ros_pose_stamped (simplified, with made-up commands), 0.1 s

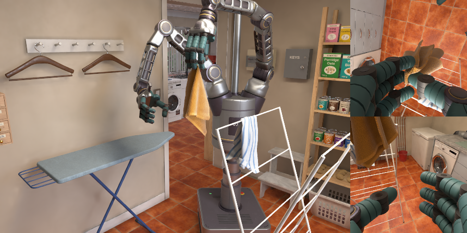R 540 -580 1244, 85 39 -34, 42 -91 1, 48, tips 0 -39 232, 37 36 234, 0 37 235, -37 37 235. L 678 -364 1545, 26 -22 -94, -80 49 -34, 1, tips 0 14 230, 37 1 230, 0 -16 237, -37 1 230. Camera 2117 -471 1646, -97 0 -25, 0 100 -1
right_pose: {position: {x: 0.5397, y: -0.5797, z: 1.2441}, orientation: {x: -0.799, y: -0.179, z: -0.562, w: 0.121}}
right_gripper: {position: 0.0477}
right_thumb: {thumb_x: 0.0000, thumb_y: -0.0394, thumb_z: 0.2318}
right_index: {index_x: 0.0368, index_y: 0.0365, index_z: 0.2344}
right_middle: {middle_x: 0.0000, middle_y: 0.0366, middle_z: 0.2348}
right_ring: {ring_x: -0.0368, ring_y: 0.0367, ring_z: 0.2346}
left_pose: {position: {x: 0.6776, y: -0.3639, z: 1.5453}, orientation: {x: -0.477, y: 0.861, z: -0.164, w: 0.063}}
left_gripper: {position: 0.0010}
left_thumb: {thumb_x: 0.0000, thumb_y: 0.0135, thumb_z: 0.2300}
left_index: {index_x: 0.0368, index_y: 0.0009, index_z: 0.2304}
left_middle: {middle_x: 0.0000, middle_y: -0.0157, middle_z: 0.2367}
left_ring: {ring_x: -0.0368, ring_y: 0.0009, ring_z: 0.2303}

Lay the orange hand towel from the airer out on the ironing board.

right_pose: {position: {x: 0.5506, y: -0.5590, z: 1.2569}, orientation: {x: -0.796, y: -0.174, z: -0.567, w: 0.117}}
right_gripper: {position: 0.0444}
right_thumb: {thumb_x: 0.0000, thumb_y: -0.0371, thumb_z: 0.2313}
right_index: {index_x: 0.0369, index_y: 0.0353, index_z: 0.2344}
right_middle: {middle_x: 0.0000, middle_y: 0.0350, middle_z: 0.2343}
right_ring: {ring_x: -0.0369, ring_y: 0.0355, ring_z: 0.2342}
left_pose: {position: {x: 0.6777, y: -0.3634, z: 1.5456}, orientation: {x: -0.477, y: 0.861, z: -0.165, w: 0.063}}
left_gripper: {position: 0.0000}
left_thumb: {thumb_x: 0.0000, thumb_y: -0.0004, thumb_z: 0.2237}
left_index: {index_x: 0.0369, index_y: 0.0008, index_z: 0.2306}
left_middle: {middle_x: 0.0000, middle_y: 0.0015, middle_z: 0.2297}
left_ring: {ring_x: -0.0369, ring_y: 0.0012, ring_z: 0.2301}
